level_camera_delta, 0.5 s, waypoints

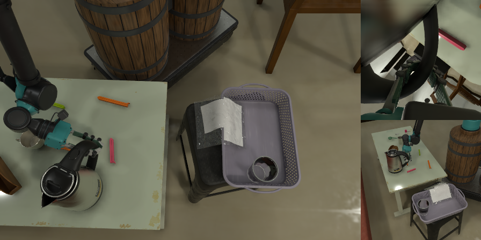R -261 882 221, 87 42 -24, 3 45 89, 32. Camera 1448, 2 94 35, 100 -2 0

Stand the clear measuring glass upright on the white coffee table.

R499500500521510494525
